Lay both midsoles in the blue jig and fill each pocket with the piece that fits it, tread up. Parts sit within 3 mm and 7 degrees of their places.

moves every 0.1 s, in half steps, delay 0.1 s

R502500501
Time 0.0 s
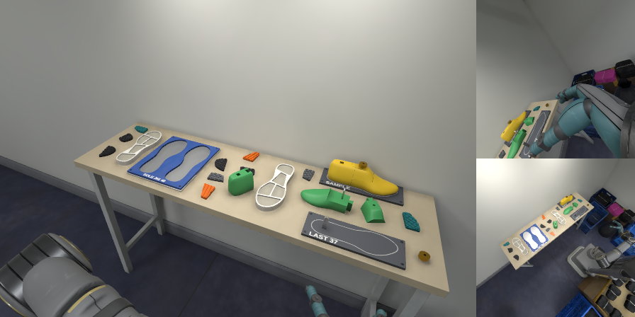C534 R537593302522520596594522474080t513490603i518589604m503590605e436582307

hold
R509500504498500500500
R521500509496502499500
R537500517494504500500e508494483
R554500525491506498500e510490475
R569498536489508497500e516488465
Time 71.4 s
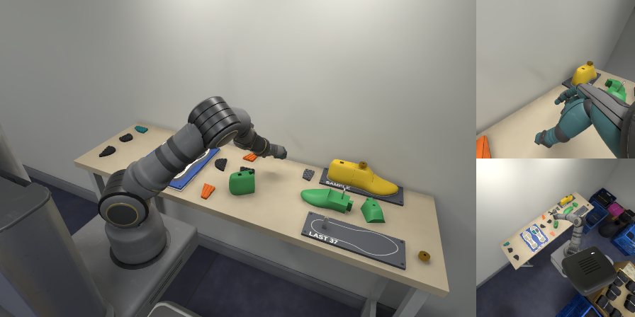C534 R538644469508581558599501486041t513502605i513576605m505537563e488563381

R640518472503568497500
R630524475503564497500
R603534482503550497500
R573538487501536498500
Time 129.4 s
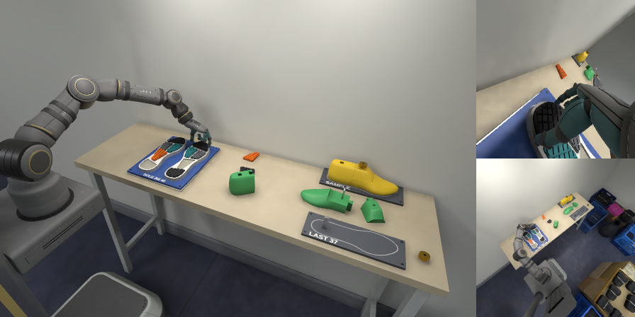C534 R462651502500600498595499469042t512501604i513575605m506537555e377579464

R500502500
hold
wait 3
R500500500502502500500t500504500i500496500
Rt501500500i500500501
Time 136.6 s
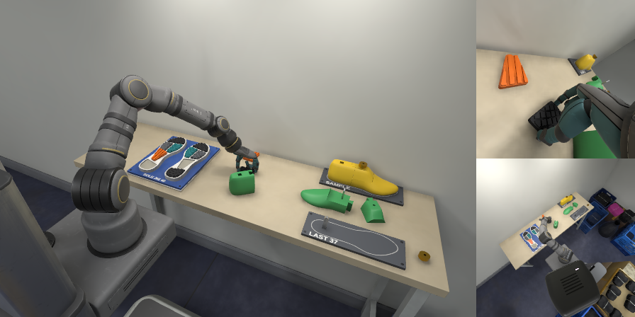C534 R510657467500600499600500491035t513507604i513571605m505537559e427567431

R422426502500508500500m500500497
R386438505500512500500
R363456504500516500500
R353472505500516500500m500500498
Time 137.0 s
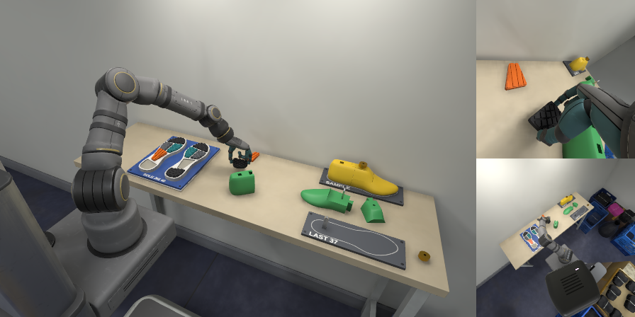C534 R498646468500600500599500487035t513506604i513571605m506537556e416560425

R348482504500518500500
R346488505499518502500
R344492505499518502500m500501498
R344494503499518502500
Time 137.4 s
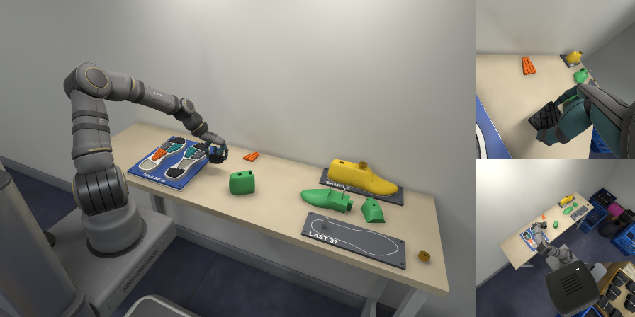C534 R478644469500600500598500480035t513506604i513571605m506537554e405558421

R344498505500518500500
R344500503500518500500
R344502505500518500500
R344502505498516500500
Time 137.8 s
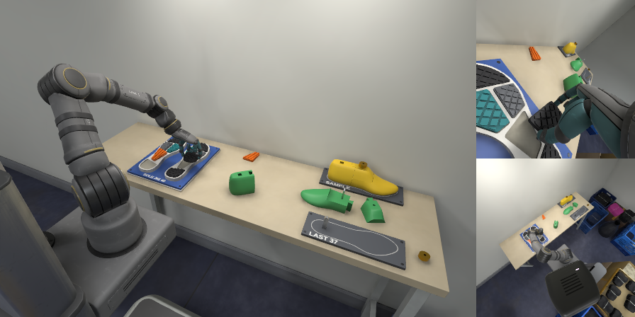C534 R454643469500600500596500471035t513506604i513571605m506538552e394557415

R346506505498516500500
R353510505499516502500
R363516504499516502500
R393526503
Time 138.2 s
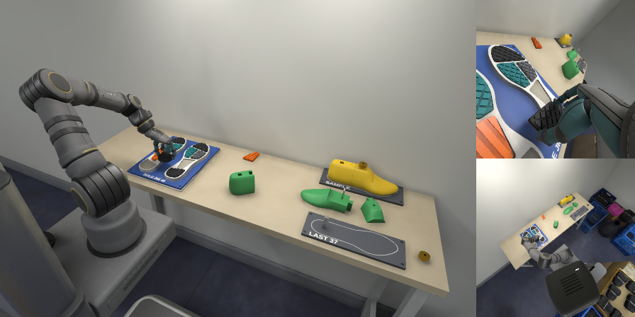C534 R430644470500600500593500463035t513506604i513571605m506538552e386559411

R424534501500508500500
R459530500
R482518501
hold
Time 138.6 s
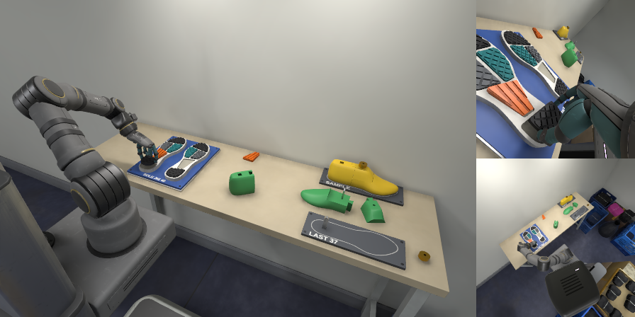C534 R416648470500600500591499458035t513506604i513571605m506538552e382564411

hold
hold
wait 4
R502506500498500500500
R502512501496502501500
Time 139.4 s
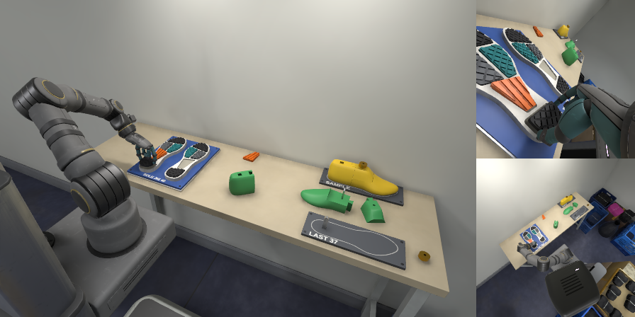C534 R415649471500600500590500457035t513506604i513571605m506538552e381564411

R502518501
R502516501
R504512499
hold
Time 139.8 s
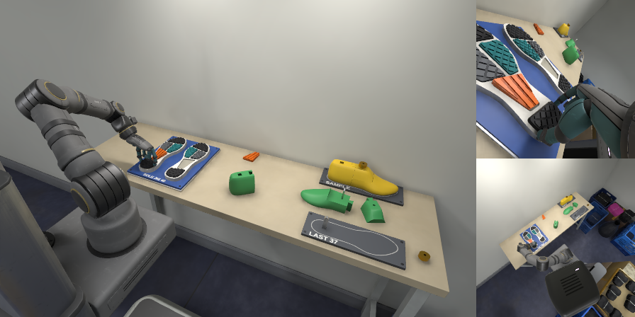C534 R415652471500600498590499456035t513506604i513571605m506538552e381566413

R502502500
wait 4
R502502500502500500500t500506500i500495500
R502502500504500499500t500499500i500499500
Ri500501500
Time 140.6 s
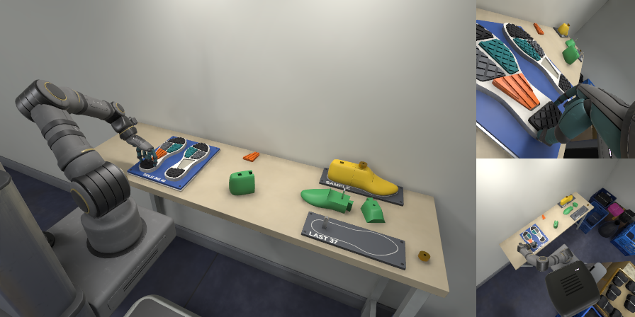C534 R415652471500600498590499456035t513506604i513571605m506538552e381566413

Rt500499500i500502500
R502498500t500498500i500502500
R502496500t500497500i500503500
R502492500t500493500i500508500m500499504
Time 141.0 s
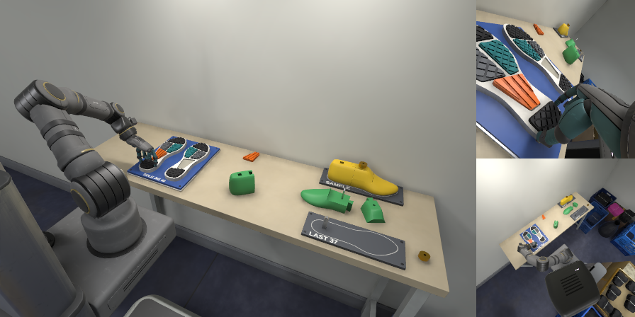C534 R415652471501600500590499456039t513504604i513573605m506538552e381566412

R502486500i500507500m500498506
R502470500t500497500i500504500m500499507
R502456500504500499500m500500505
R500444498517500494500t500501500i500499500m500500504
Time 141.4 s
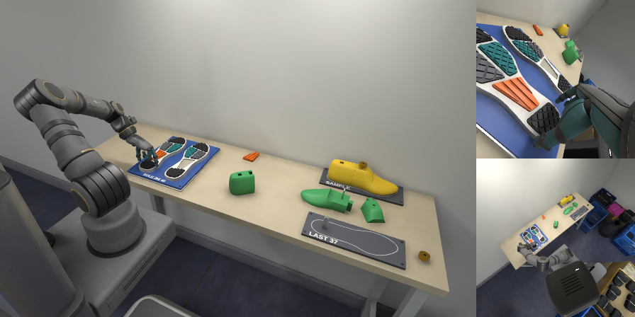C534 R415650471501600500590499456048t513498604i513580605m506536558e381565412

R497446497531500486500
R495458495546500478500
R493476496555500473500m500500501
R495492495557500473500
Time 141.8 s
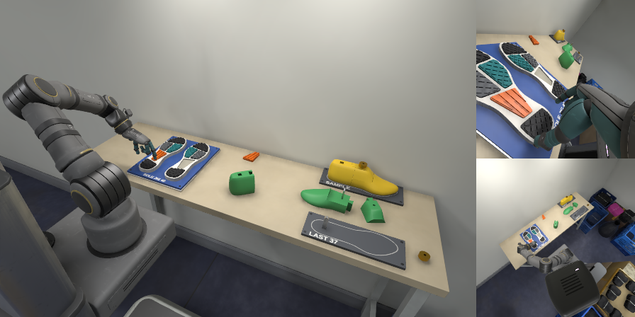C534 R414642471508598516590499456046t513499604i513579605m506536562e379560402

R495502495554498476500
R497512497543498481500
R497518497531500486500
R500516500520500491500
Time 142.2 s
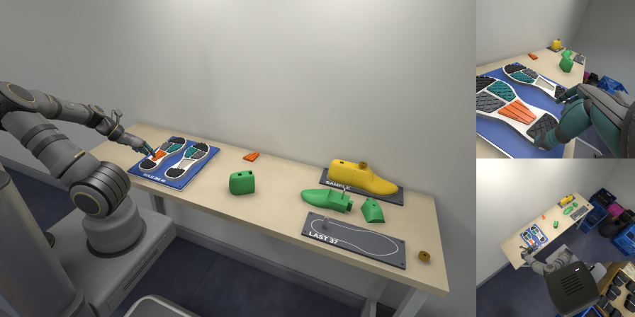C534 R414642471519590539590500457046t513499604i513579605m506536562e373561394

hold
hold
hold
hold
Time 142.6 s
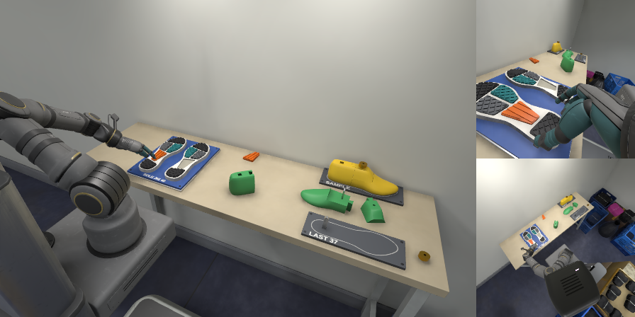C534 R414644471523585547590500457046t513499604i513579605m506536562e370564392

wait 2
R528500505500502500500t500503500i500497500
R556500510502504500500t500507501i500493501m500500499
R594500519502508500500t500503500i500497500m499500500
R620500525504510499500t500504500i500496500
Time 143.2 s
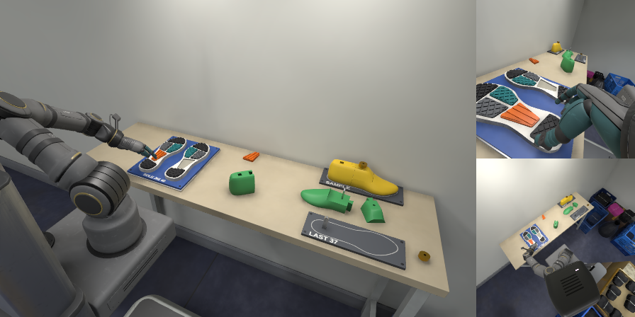C534 R416644472523585547590500456043t513501604i513577605m506536562e370564393

R640500530504512499500t500507500i500494500m500500499
R648500530505512497500t500499500i500501500m500500501
R653500531505514497500t500498500
R654500530505514497500m500500501
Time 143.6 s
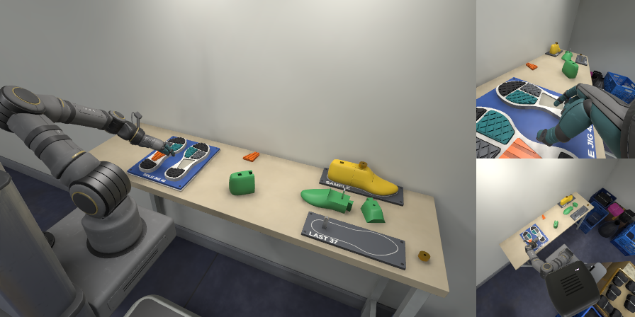C534 R435644476526584547587500451034t513507605i513571605m505536562e374565402

R654500530503514497500
R656500530503512497500
R654500530505512497500
R655502532505512497500
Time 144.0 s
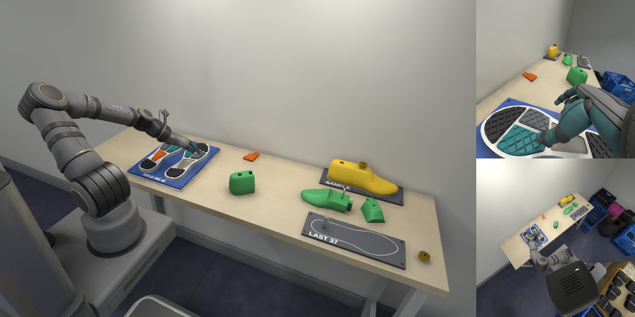C534 R459644481531583547583500445040t513503604i513575605m505536563e381568416

R654504530505512497500
R654506530505512497500
R654508530505512497500
R653510531505514497500
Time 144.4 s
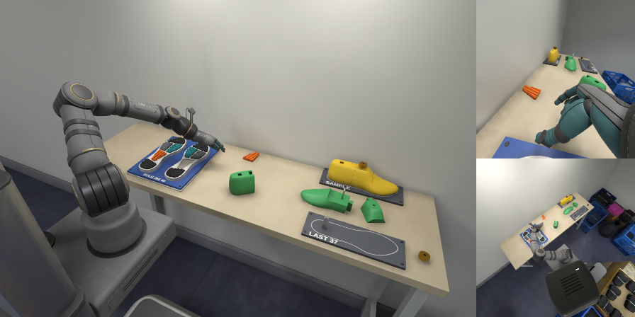C534 R482644485536581546580500439040t513503604i513575605m505536563e394573428

R648516530503512497500
R637524527503512497500
R609534522
R578540515504506499500
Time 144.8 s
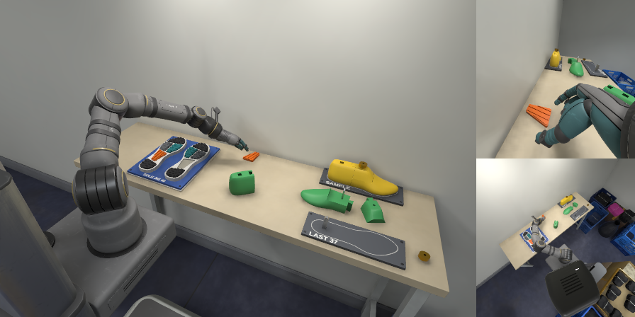C534 R505646490540580545575500434040t513503604i513575605m505536563e411580437

R544532509
R520518505502502500500
hold
hold
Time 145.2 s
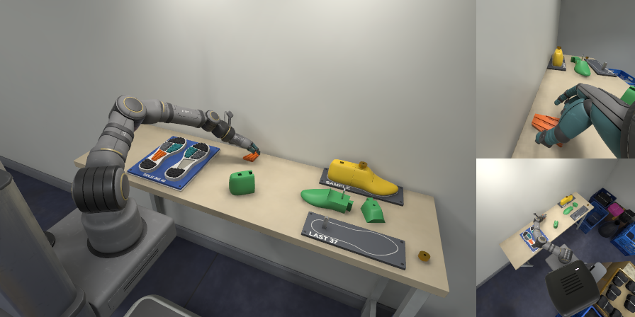C534 R515652492542579545573500432040t513503604i513575605m505536563e419587440

R500500500
hold
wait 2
R501518498t500503500i500497500
R501534498t500505500i500495500
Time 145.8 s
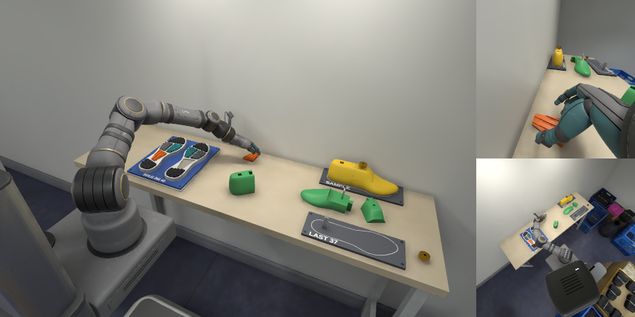C534 R515652492542579545573500432040t513503604i513575605m505536563e420587440

R500542498t500505500i500495500
R500536500500498500500t500504500i500495500
R500522500t500503500i500495500
Rt500503500i500495500
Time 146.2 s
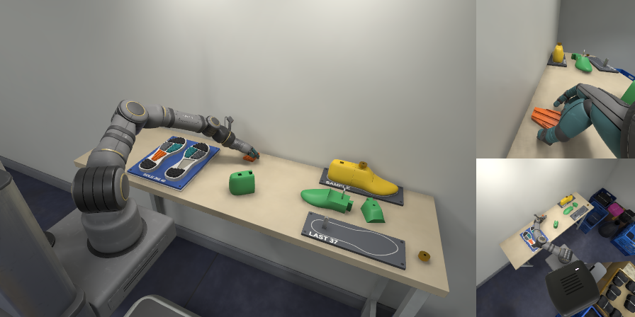C534 R515658492542579545573500432032t513508604i513569605m505536563e420590441

Rt500504500i500495500
Rt500504500i500495500
Rt500504500i500495500
Rt500504500i500495500
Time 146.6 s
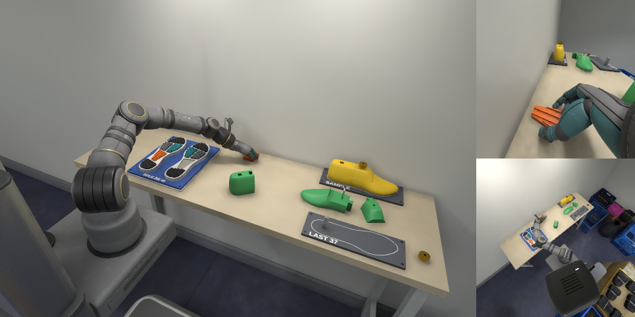C534 R515658492542579545574500432025t513512604i513563605m505536563e420591441

Rt500504500i500495500
Rt500504500i500495500
Ri500497499
Rt501507499i501493498m500500498
R500496498t501511498i501490497m500500497
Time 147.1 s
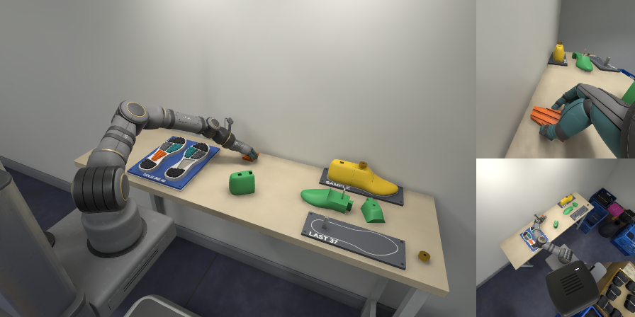C534 R515658492542579545574500432021t513514605i513560606m505536563e420591441

R498476499500496500500
R495452495500490500500t501512498i501489498m500500497
R483434492500470500500m500500497
R471434485500448500500t500511498
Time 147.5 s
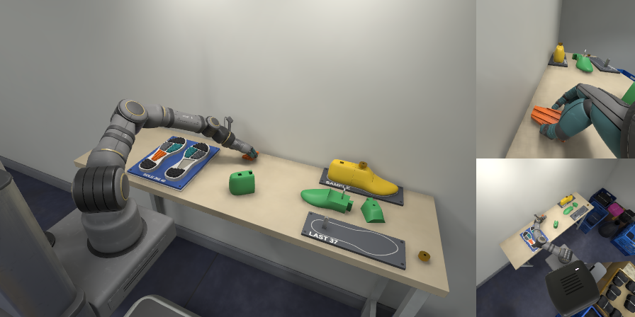C534 R515655492540579546576500434019t513516604i513559605m505536559e418586440

R460446481500430500500m500500497
R453462479500420500500
R451476479500418500500
R452482481500416500500t501511498m500500498
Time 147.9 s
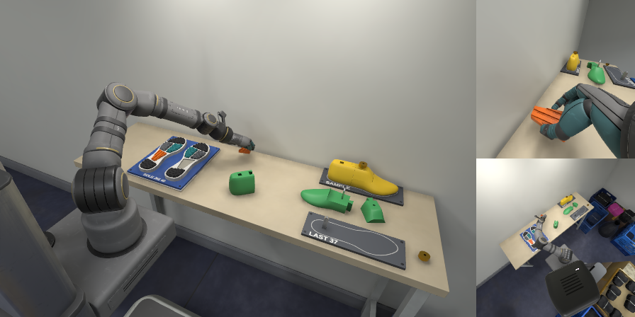C534 R509647490525579556591500459019t512516604i513559605m505536556e416573435

R450486484500416500500e576408425
R451488486500414500500e587422422
R449488486500414502500m500501499e590440425
R449490486500414502500
